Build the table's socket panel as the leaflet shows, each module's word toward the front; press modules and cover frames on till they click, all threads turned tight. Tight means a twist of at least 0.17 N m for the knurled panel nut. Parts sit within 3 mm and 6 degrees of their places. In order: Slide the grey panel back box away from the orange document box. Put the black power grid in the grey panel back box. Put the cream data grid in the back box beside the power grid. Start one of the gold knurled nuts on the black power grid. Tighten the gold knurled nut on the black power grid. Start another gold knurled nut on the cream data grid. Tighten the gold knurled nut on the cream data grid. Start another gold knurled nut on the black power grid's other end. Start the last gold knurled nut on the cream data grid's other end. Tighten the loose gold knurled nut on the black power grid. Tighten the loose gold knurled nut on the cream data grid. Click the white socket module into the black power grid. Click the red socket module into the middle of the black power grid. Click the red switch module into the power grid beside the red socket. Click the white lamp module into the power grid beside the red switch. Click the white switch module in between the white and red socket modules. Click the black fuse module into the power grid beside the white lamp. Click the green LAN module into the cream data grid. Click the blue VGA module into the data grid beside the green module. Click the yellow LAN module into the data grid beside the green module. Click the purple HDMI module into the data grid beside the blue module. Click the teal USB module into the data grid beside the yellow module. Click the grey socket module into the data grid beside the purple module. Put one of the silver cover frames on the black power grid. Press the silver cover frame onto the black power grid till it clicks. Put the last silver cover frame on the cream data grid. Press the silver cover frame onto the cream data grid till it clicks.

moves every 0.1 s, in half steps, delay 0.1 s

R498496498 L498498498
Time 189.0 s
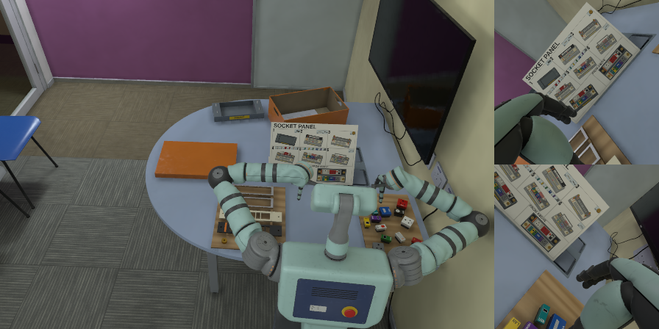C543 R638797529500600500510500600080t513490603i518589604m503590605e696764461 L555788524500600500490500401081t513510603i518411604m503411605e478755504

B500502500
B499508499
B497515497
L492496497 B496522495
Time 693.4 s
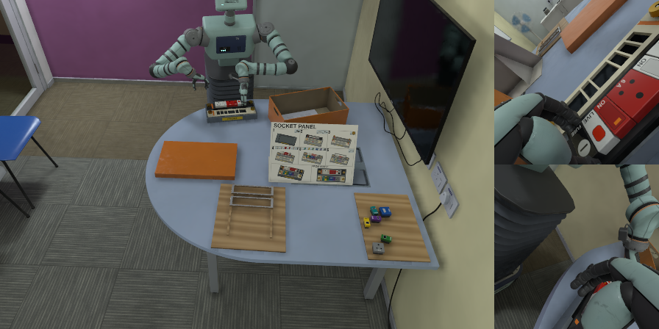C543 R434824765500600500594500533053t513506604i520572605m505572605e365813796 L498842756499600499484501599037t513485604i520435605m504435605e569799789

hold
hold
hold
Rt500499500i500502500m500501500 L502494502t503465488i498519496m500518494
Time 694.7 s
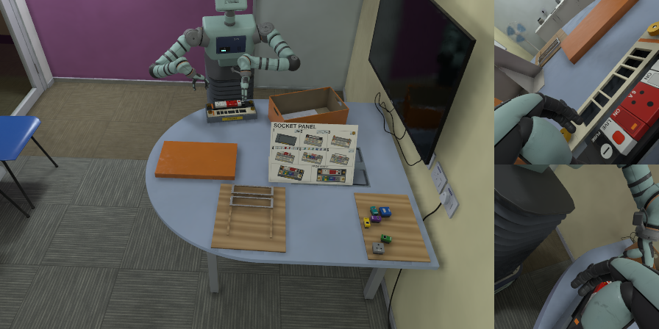C543 R434824765500600500594500533055t513505604i520574605m505573605e365813796 L500831757499600499495501600054t513494604i520427606m505428606e573793789

L532482519500558498500i500502500
L538488524500566498500t500499500
L540492524500570500500t500499500
L540494524502572500500
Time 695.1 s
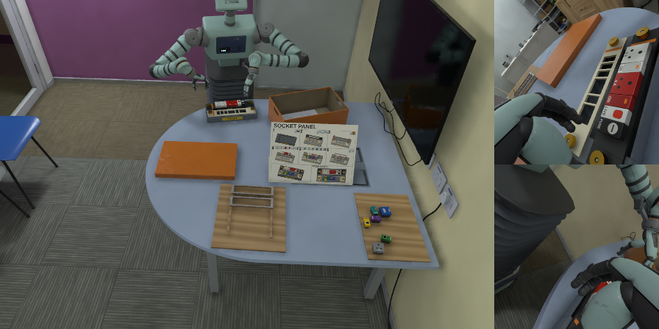C543 R434824765500600500594500533055t513505604i520574605m505573605e365813796 L507828761500600499539501592054t513494604i520427605m505428605e586793799

L541494526502574500500
L543494527502572500500e544488559
L549494529502572500500e537488554
L557492534502570500500e531484549
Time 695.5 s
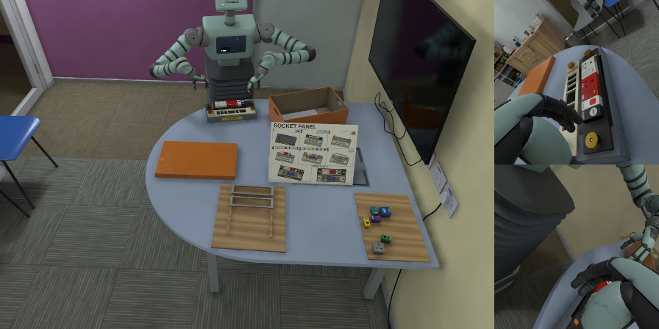C543 R435824765500600500594500533055t513505604i520574605m505573605e365813796 L516827766501600499582500557054t513494604i520427605m505428605e599790813

L568490541502566500500
L577490548502560500500
L577490548502546500500
L574490546504532500500
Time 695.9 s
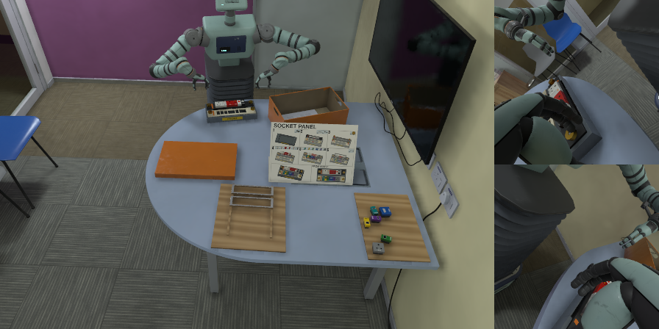C543 R435824765500600500594500533055t513505604i520574605m505573605e365813796 L532825775500600499599500514054t513494604i520427605m505428605e606785826

L558492538504522500500
L541494526502514498500
L521498514502506498500
L505498507
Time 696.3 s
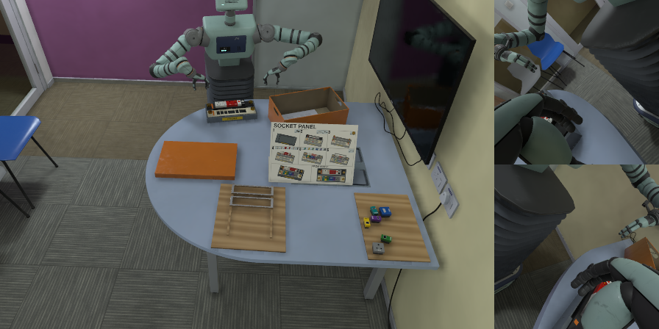C543 R435824765500600500594500533055t513505604i520574605m505573605e365813796 L543824782500600499600500499054t513494604i520427605m505428605e610779837

hold
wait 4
R498496502
hold
R498498502
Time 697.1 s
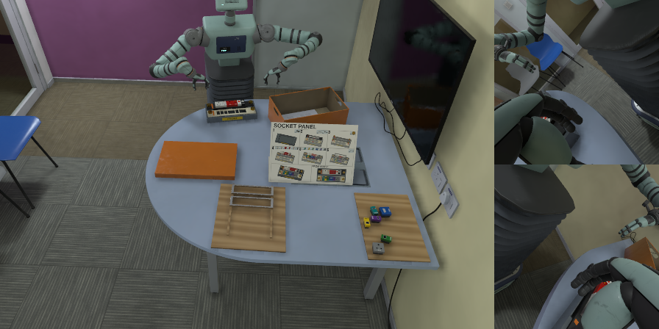C543 R434824765500600500594500533055t513505604i520574605m505573605e365813796 L543824782500600500600500499054t513494604i520427605m505428605e610778837

hold
hold
B500498501
B501493503
B501485507
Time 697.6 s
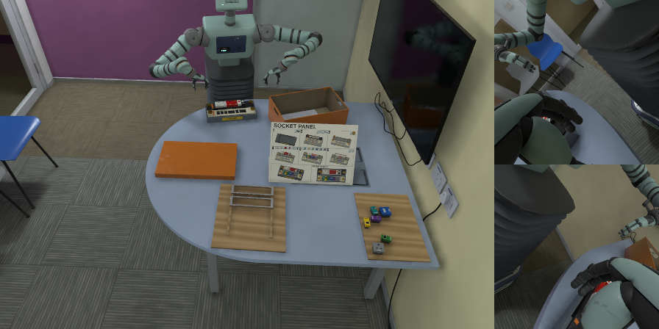C543 R434824764500600500594500533055t513505604i520574605m505573605e364813796 L543824782500600500600500499054t513494604i520427605m505428605e610778837

L496496500 B502477511
B503470514
B504462517
B505455521
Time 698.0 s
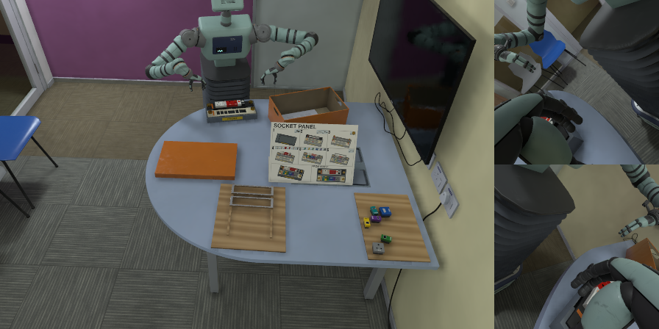C543 R428824761500600500593500536055t513505604i520574605m505573605e357813791 L537824782500600500600500502054t513494604i520427605m505428605e601778839

B505450524
B506445526
B507440528
B507436529
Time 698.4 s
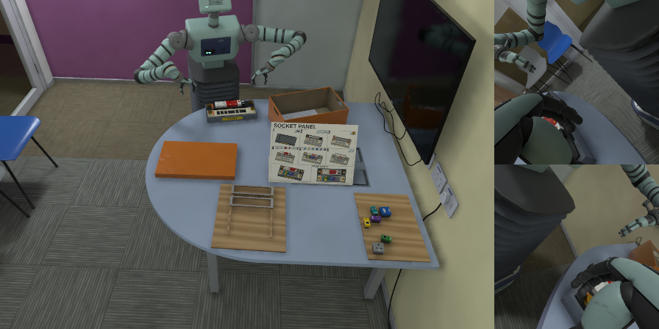C543 R415824752500600500591500542055t513505604i520574605m505573605e342813776 L522824781500600500600500509054t513494604i520427605m505428605e582778842

B507433531
B508431532
B508430533
B508431533
